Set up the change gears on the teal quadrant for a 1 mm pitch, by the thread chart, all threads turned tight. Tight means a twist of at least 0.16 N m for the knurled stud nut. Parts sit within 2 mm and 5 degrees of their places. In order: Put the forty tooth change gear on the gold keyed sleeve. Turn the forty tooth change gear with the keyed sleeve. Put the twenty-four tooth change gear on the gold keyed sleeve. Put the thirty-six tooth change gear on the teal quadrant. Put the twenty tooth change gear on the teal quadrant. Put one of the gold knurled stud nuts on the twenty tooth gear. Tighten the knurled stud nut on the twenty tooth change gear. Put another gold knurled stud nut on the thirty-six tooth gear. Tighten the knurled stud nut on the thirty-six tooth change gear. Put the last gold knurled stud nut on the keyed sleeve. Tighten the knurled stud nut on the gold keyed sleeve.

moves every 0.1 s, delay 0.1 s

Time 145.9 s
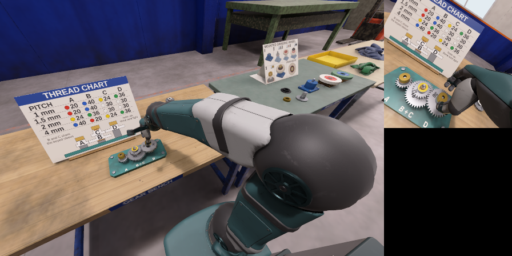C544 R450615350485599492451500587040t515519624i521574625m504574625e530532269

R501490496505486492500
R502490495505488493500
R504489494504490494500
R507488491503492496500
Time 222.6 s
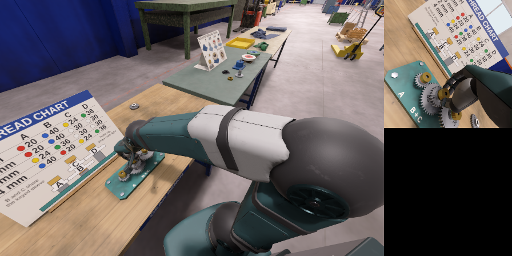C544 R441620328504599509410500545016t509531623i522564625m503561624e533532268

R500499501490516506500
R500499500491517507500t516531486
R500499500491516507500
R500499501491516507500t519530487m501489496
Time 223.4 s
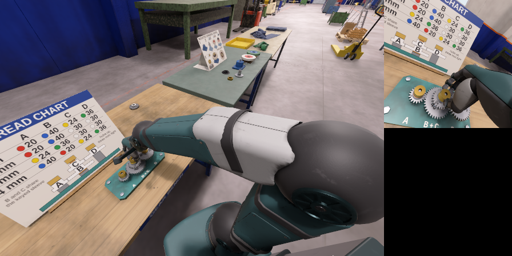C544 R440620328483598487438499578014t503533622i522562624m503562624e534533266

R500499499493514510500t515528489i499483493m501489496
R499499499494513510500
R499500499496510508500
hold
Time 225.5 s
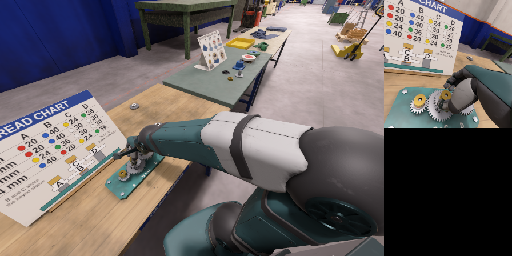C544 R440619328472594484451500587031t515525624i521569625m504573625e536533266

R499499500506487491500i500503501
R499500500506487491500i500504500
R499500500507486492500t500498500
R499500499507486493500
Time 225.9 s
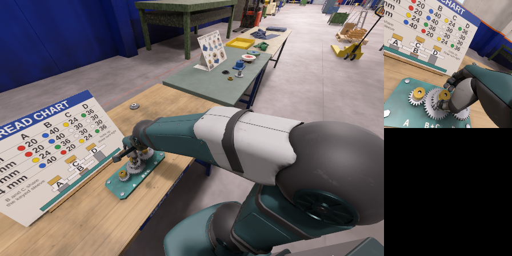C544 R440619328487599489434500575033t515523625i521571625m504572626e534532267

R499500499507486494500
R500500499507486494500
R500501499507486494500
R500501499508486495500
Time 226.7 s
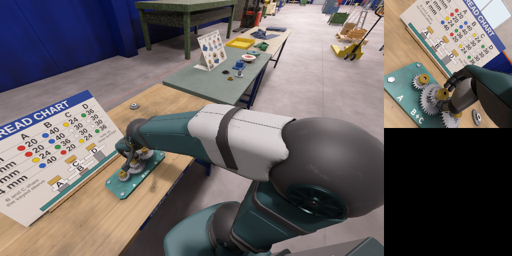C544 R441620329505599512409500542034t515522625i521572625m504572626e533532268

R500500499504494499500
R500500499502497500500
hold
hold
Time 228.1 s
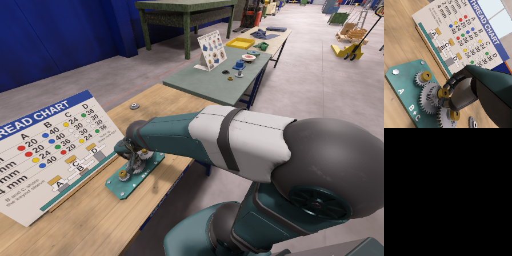C544 R441620328506598517406500535018t515530624i521566625m504561625e533532268

R500499500499501500500t503525491
R500499501496506502500i499484495
R500499501492512504500t503526490i499483494m501492496
R500499501491515505500t504527490
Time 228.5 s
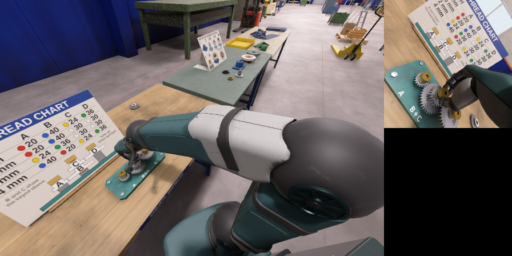C544 R441620328504599510410500544017t513530624i521565625m504561625e533532268

R501500502491515505500t506530488i499481493m501490496
R501499501491516505500t508533485i499480492m500489495
R501499501491516506500t510533485
R501500501492516507500i499480492
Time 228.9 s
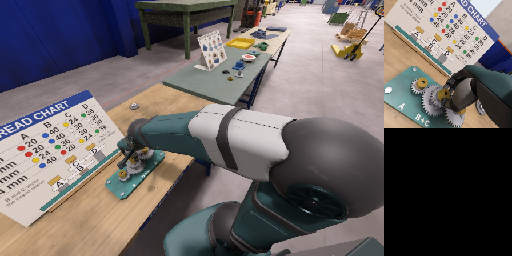C544 R441620328497600496423500563016t508531623i521564625m503561625e533532268

R501499502492516508500t513533486m501488495
R502499502492515508500
R502499501493515508500t517532486
R502500501493515509500
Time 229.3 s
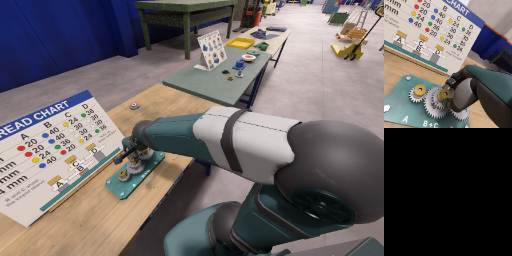C544 R441620328483598487439500579015t505532623i522563625m503562625e535532266

R502500501494514509500t520532486
R502500500494513510500
R501500500495512509500t521532486i498480492m501486494
R500500500497507506500
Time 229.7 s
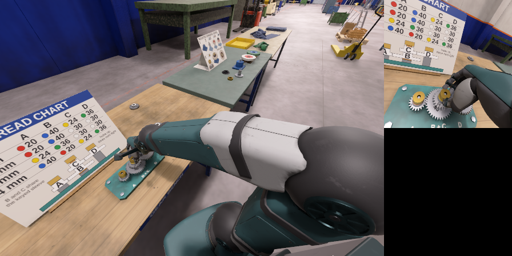C544 R441620328467593483455500589015t505533622i522564625m503563625e537533265

Rt523532485
hold
Rt524532485i498479491
Rt515525491i498484494m501489496
Rt507508499i499494499m500496499
R499499500t500499500i500501500m500501500
Rt501497500i500503500m500503500
Rt502495500i500505500m500504500
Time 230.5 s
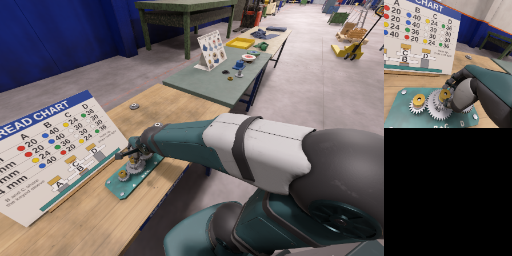C544 R441620328465592483457500590018t503532622i522565625m503565626e537533264

Rt507486501i500512500m501511500
Rt510486502i499508500
Rt508492502i499503500m501505500
Rt505499501
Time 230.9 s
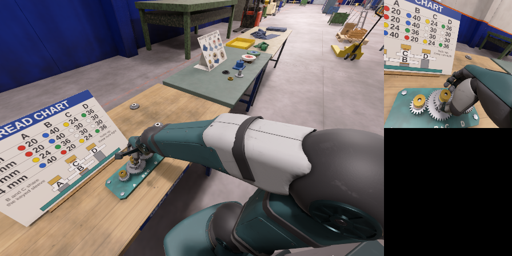C544 R441620328465592483457500590042t511518624i521575625m504575626e537533264

R500499500
R500498500501498498500
R499496500502496496500
R498493500503493494500
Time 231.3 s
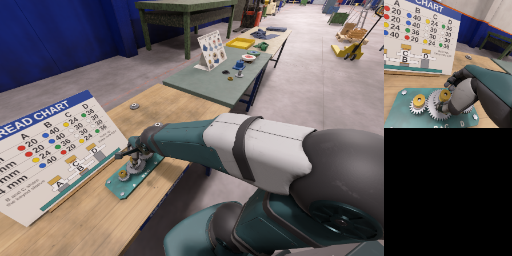C544 R441619328467593483455500589040t514519625i521574626m504575626e537533265

R499490500505490492500
R499489500506487491500
R498488500506486491500
R498487501507486491500
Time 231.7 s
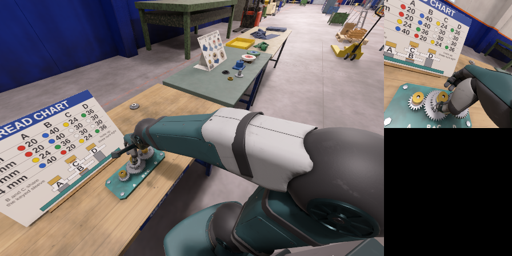C544 R441615328481597486441500581040t515519625i521574626m504575626e536533265

R499486501507486492500t501495500i500506500m500505500
R499484502507487493500t501490500i500510500m500510500
R500482504507488494500i500509500
R501480506506491495500t500495500
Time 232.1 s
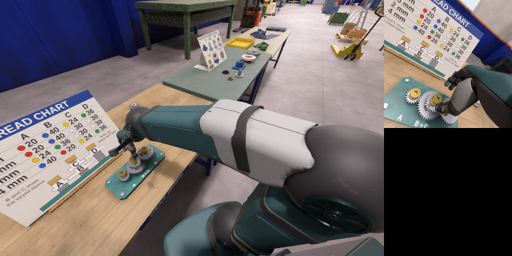C544 R441608330495600495425500567054t515512625i521581626m504582626e536533265

R501479508504494496500
R501482509
R502486508501500499500
R502492505
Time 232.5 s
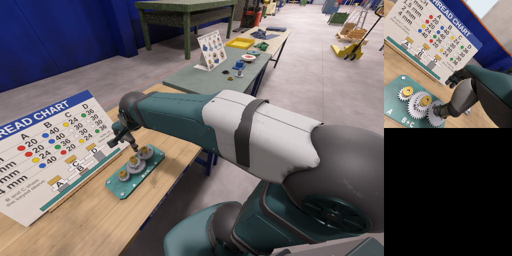C544 R441601333500600499421500561060t515509625i521584626m504584626e536533265

hold
hold
hold
hold
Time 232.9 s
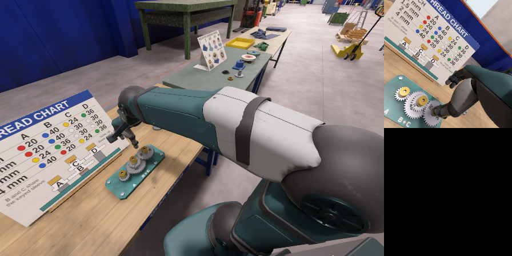C544 R442599334500600500421500561060t515509625i521584626m504584626e536533265

hold
hold
hold
hold
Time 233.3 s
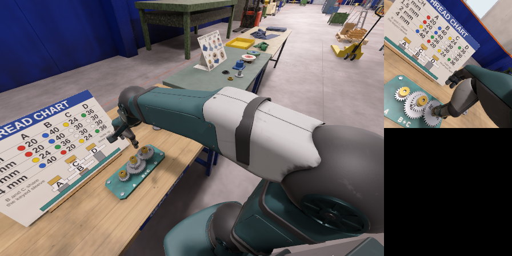C544 R442599334500600500421500561060t515509625i521584626m504584626e536533265

hold
hold
hold
hold
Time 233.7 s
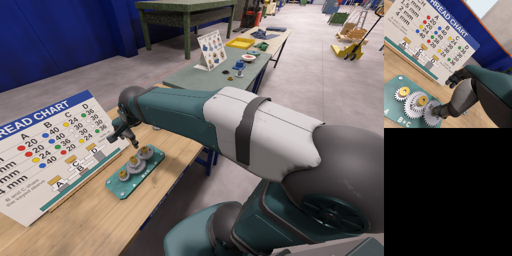C544 R442599334500600500421500561060t515509625i521584626m504584626e536533265

done
